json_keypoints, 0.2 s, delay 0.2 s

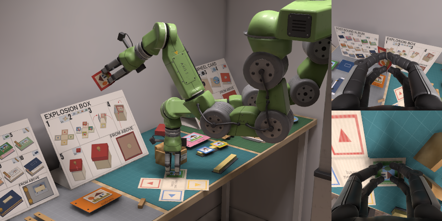R 517 86 17, 0 0 -100, 55 -83 0, 13, tips 18 -16 147, 18 14 147, -18 14 147, -18 -14 146. L 585 338 441, 80 19 -57, 23 -97 0, 0, tips 18 6 146, 18 -6 145, -18 -6 145, -18 6 146. Base. Camera -547 1414 833, 60 -73 -32, -77 -63 -1
{"right": {"points": [517.5, 85.9, 137.4, 507.8, 100.3, 17.5, 526.4, 72.5, 17.3], "thumb": [18.2, -15.7, 147.2], "index": [18.4, 13.7, 146.7], "middle": [-18.4, 14.5, 146.6], "ring": [-18.4, -13.8, 146.3]}, "left": {"points": [489.5, 314.5, 509.4, 587.2, 328.0, 440.5, 582.6, 347.4, 440.6], "thumb": [18.3, 5.6, 145.8], "index": [18.4, -6.0, 145.3], "middle": [-18.4, -5.5, 145.3], "ring": [-18.4, 6.4, 145.8]}, "base": [0.0, 0.0, 0.000]}

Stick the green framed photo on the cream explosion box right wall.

{"right": {"points": [515.2, 78.3, 153.8, 505.3, 92.6, 33.9, 524.1, 64.3, 33.8], "thumb": [18.5, -15.4, 147.2], "index": [18.4, 14.7, 147.1], "middle": [-18.4, 14.1, 146.8], "ring": [-18.4, -14.2, 146.4]}, "left": {"points": [489.9, 313.9, 509.4, 587.8, 327.5, 440.5, 583.1, 346.9, 440.6], "thumb": [18.7, -9.6, 137.6], "index": [18.9, 10.2, 137.3], "middle": [-17.4, 8.5, 138.3], "ring": [-17.4, -9.5, 137.8]}, "base": [0.2, 0.1, 0.000]}
